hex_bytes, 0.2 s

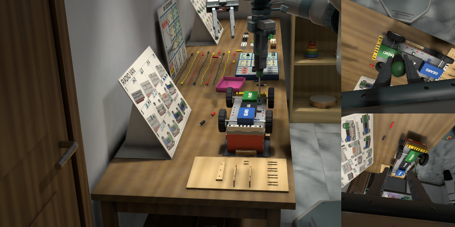R 188 444 1980, -1 75 -66, 100 0 -1, 52. L 297 514 1786, -1 100 1, 33 1 -94, 30. Base. Camera 760, -2 36 93, 100 6 0

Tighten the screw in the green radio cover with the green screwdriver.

8017FC80280080080098D7F18038037FA7F4D1DDA6800800800
